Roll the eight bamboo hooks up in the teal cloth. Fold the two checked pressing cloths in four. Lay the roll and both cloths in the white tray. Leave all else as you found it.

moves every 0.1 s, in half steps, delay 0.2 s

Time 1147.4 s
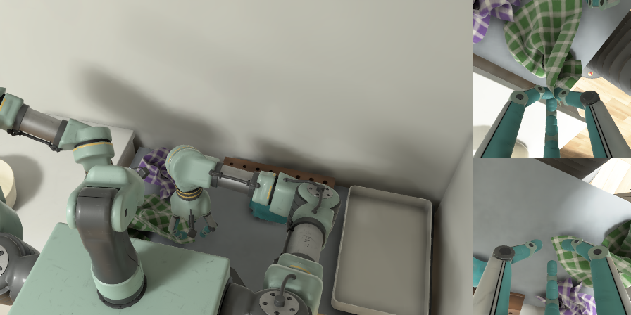C549 R471789442500600499409500542038t500473647i523513647m477513646e537733416 L426770442500600500572500431000t500509644i507499642m497497641e363680441

R490524498
R494520498
R498514498
R500510498
R500508498
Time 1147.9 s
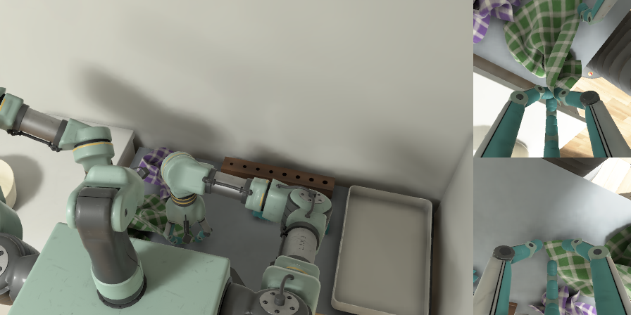C549 R469793442500600499409500542038t500473647i523513647m477513646e534737415 L426770442500600500572500431000t500509644i507499642m497497641e363680441

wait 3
R502498496
hold
hold
R498498500
R496498502
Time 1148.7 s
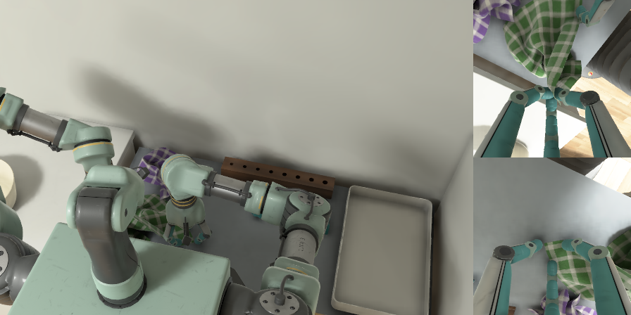C549 R469795442500600499409500542038t500473647i523513647m477513646e534738415 L426770442500600500572500431000t500509644i507499642m497497641e363680441

R494498502
hold
hold
hold
hold
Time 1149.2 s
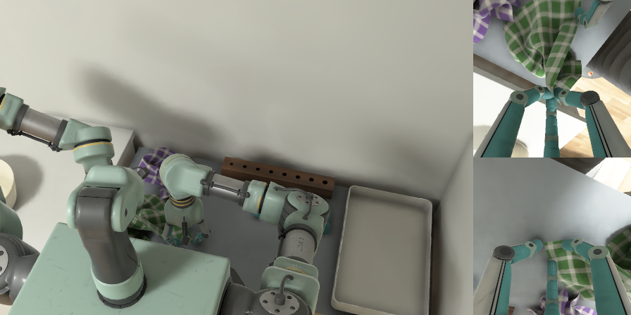C549 R468795442500600499409500542038t500473647i523513647m477513646e533738415 L426770442500600500572500431000t500509644i507499642m497497641e363680441

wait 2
R502500498
R502504498
R502506496
R502508496
Ri500501500
R502506496t500500499
R502504496
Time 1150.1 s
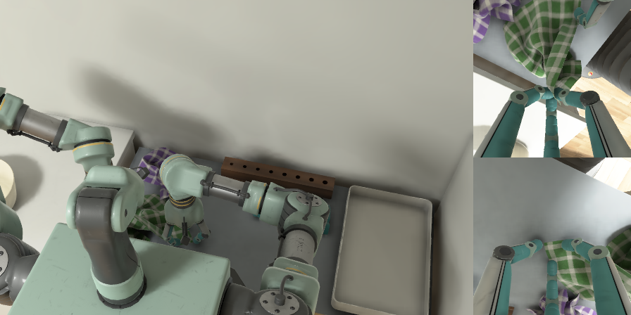C549 R468795443500600500409500541037t500473646i523513646m477513646e533738415 L426770442500600500572500431000t500509644i507499642m497497641e363680441

Rt500502500i498500501m502499501
Rt500505498i494497498m505497498
R500504498t500513495i485492493m515492493
Rt500503499i496498499m503498499
R500500498t500503500i495497499m505497499
Rt500502500i497498500m503498500
R502502496t500501501i498499500m502499500
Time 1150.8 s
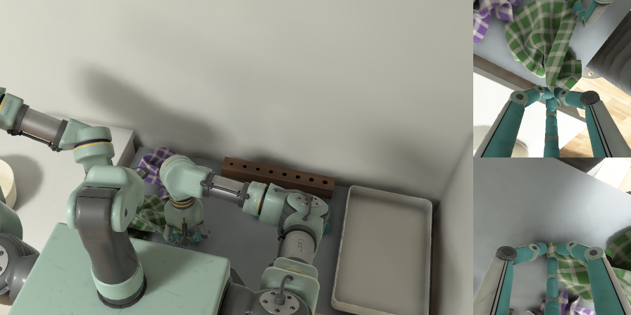C549 R468796443500600499409500542018t500482643i514508643m486508643e532739415 L426770442500600500572500431000t500509644i507499642m497497641e363680441

Rt500500501i501500501m499501501
Rt500498502i503501502m497502502
R500504498i503502502
Rm497502502
R500504498t500497502i504502502m497502502
R500504498t500496502i503502502m496502502
R500504498i505503503m495503503
R500504498
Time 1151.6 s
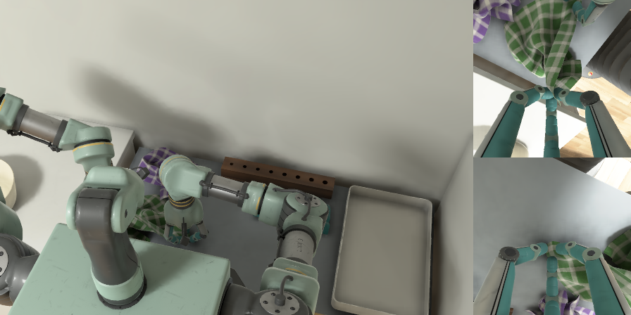C549 R467796443500600499409500542018t500482645i514508645m486508644e532739415 L426770442500600500572500431000t500509644i507499642m497497641e363680441

R500504498t500504499i495497498m505498498
R500504498t500511495i486492492m514492493
R500502498t500516492i481489488m519489488
R498500498t500515492i482490488m518489488
R500500498t500514493i482491488m518490488
R500502498
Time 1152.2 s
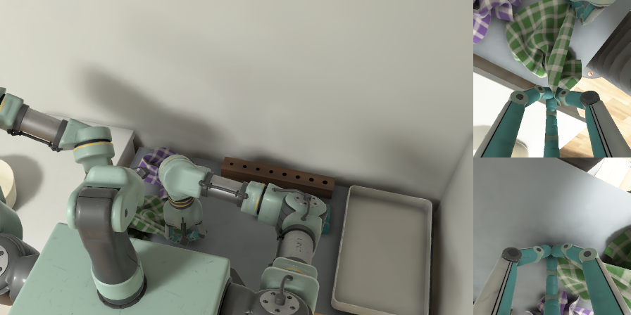C549 R467796443500600499409500542002t500490642i507502641m492504641e532739415 L426770442500600500572500431000t500509644i507499642m497497641e363680441

Rt500513493i483492489m517491489
Rt500512494i484493490m515492490
Rt500510495i486494492m513493492
R500504498t500512494i484492490m516491490
Rt500517490i479489484m521488484
Rt500518489i478489483m522488483
R500504498i477489483
hold
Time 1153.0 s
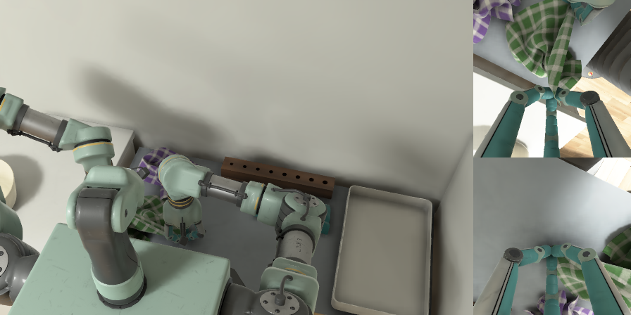C549 R467796443500600499409500542001t500490643i507502642m493504642e531739415 L426770442500600500572500431000t500509644i507499642m497497641e363680441

R498502498
hold
R498504498m523487483
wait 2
R500504498t500518489
R500502498
hold
R500504498
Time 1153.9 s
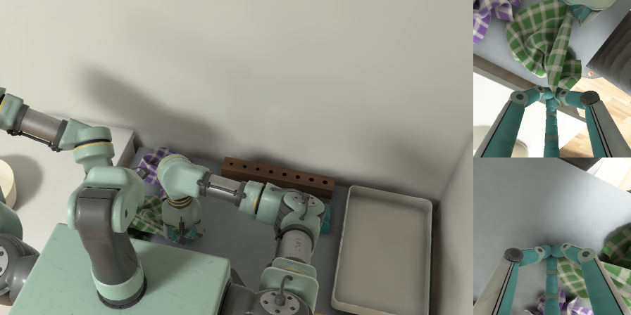C549 R466796443500600499409500542001t500490643i507502642m493503642e531739415 L426770442500600500572500431000t500509644i507499642m497497641e363680441

Ri477489482
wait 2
R502496496
R502490496
R504484496
R504478498m523487482
R504476498
R504476496
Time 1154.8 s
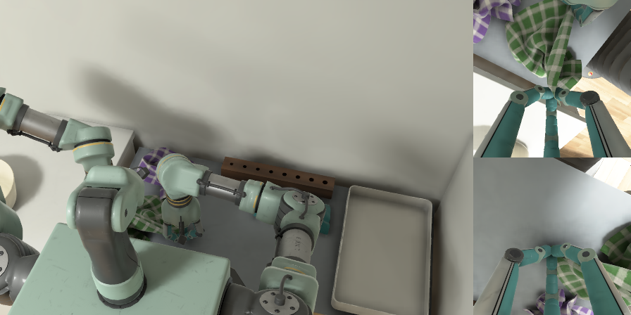C549 R466795443500600499409500542001t500490643i507502642m493503642e531737416 L426770442500600500572500431000t500509644i507499642m497497641e363680441

R504476496
R504476498
R504476498
R504478496
R502482496
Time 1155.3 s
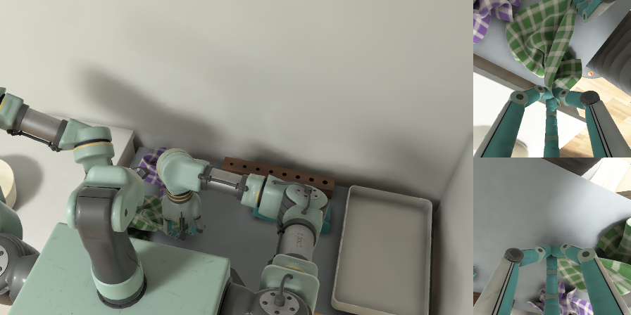C549 R467790443500600499409500542001t500490643i507502642m493503642e532734417 L426770442500600500572500431000t500509644i507499642m497497641e363680441

hold
hold
hold
R502498498
hold
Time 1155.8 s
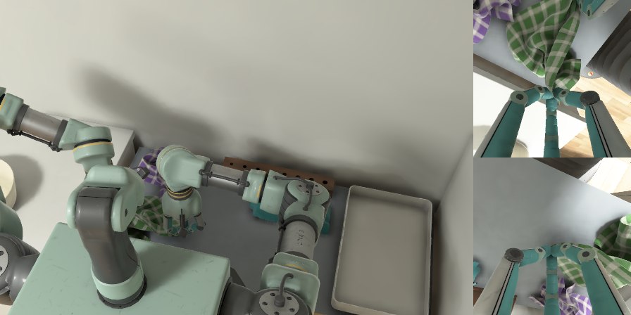C549 R467788443500600499409500542001t500490643i507502642m493503642e533732418 L426770442500600500572500431000t500509644i507499642m497497641e363680441

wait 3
R502496498
hold
hold
R504480492502500504500 L502488498500506496500
R509462488502498506500 L502478496502512492500
R511448484504498508500 L502470496502516490500
R511442484504498508500e528480499 L500468496503518488500
R509442484504498510500e528478499 L500466498501518488500
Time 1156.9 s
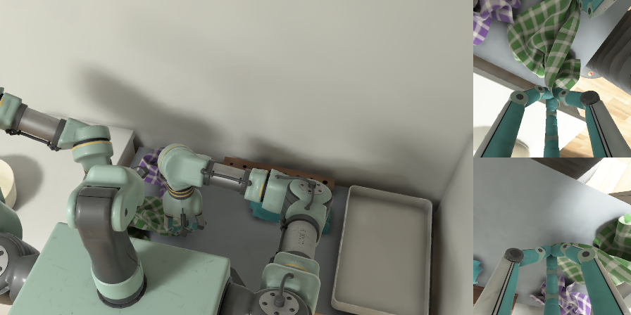C549 R468785442498600500409498541001t500490643i507502642m493503642e536729418 L426769442503600500570498428000t500509644i507499642m497497641e361679440

R509444484502496510500e526478499 L500466498501518488500
R509444486502496510500 L500466498501518488500
R509444486502498510500 L502466498501518488500
R511444484504498508500 L502464496501518488500
R511444486504498508500 L502464496503518488500
